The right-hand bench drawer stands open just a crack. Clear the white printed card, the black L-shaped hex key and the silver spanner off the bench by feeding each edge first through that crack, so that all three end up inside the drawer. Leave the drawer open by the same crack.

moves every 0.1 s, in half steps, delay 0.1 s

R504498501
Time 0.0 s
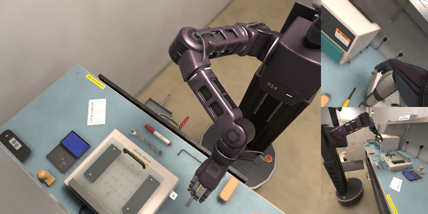C561 R532685287500600500437500422081t513490603i518589604m503590605r489590602l476588586e518630367

Rt500499500i500502500
Rt500493497i500508496m500505498r500502499
R502500499t499487493i500514492m500512493r500508496l500504497
Rt500483488i500521486m500517488r500515490l499510493
Rt499485489i500515489r500516489l498515486
Rt499491492i500511491m500511492l498513488
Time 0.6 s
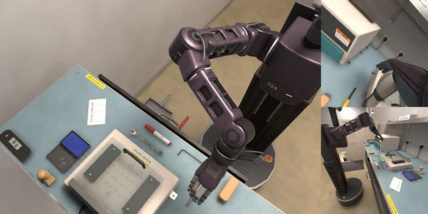C561 R532685287500600500437500422081t512475595i518603597m503603597r489600596l476593582e518630367

Ri500506494r500508494
Ri500502497
Rt501500499m500501499l499503496
R504494501l499503496
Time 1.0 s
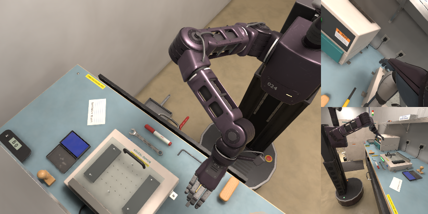C561 R532685287500600500437500422081t511469589i518611590m503611591r489610589l475602574e518630367

R504484501e500484500
R504468501l499503496e500468500
R504454499e500456500
R504444499e502452501
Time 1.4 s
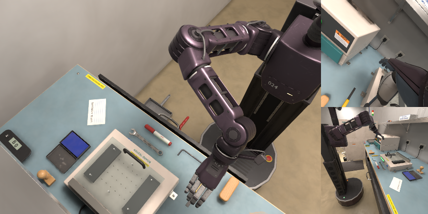C561 R532680287500600500437500422081t512469589i518610590m503611591r489611588l474603572e518625367

R504446499e502452501
R504452501e500456500
R504456501e500456500
R502458501e500458500
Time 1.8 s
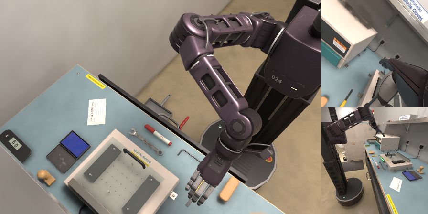C561 R532670287500600500437500422081t512469589i518610590m503611591r489611588l474604571e518615367

R504458499e500458500
R504456499e500458500
R504456499e500458500
R504460501e500460500
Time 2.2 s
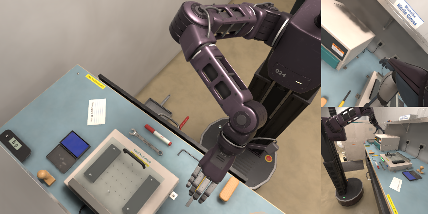C561 R532663287500600500437500422081t512469589i518610590m503611591r489611588l474604571e518609367

R504462501e498460501
R502468501e498462499
Re498476499
hold
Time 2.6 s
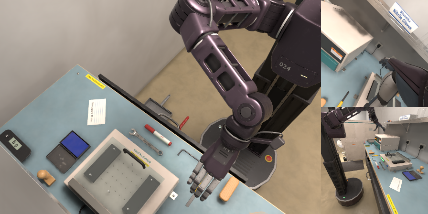C561 R532655287500600500437500422081t512469589i518610590m503611591r489611588l474604571e518601367

R504500499
hold
hold
hold
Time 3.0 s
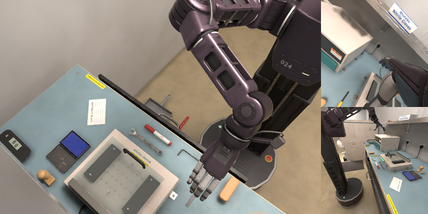C561 R532655287500600500437500422081t512469589i518610590m503611591r489611588l474604571e518600367

R504498501
R508502500499500496500
R515508500499502490500
R522514498498506480500
R532520497495508470500
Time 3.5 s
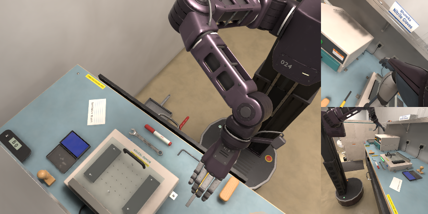C561 R534656287505600499436503423081t512469589i518610590m503611591r489611588l474604571e517601367

R541526496494512458500
R547528497496516449500e476552505
R553528495495520439500
R557526496494524431500
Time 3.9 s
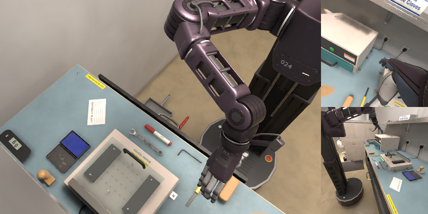C561 R542661286534594494433520429081t512469589i518610590m503611591r489611588l474604571e514607367

R557520496495530420500e475572516
R553510495499536413500e475582522
R543502496502542406500e475592530
R527494494504548401500
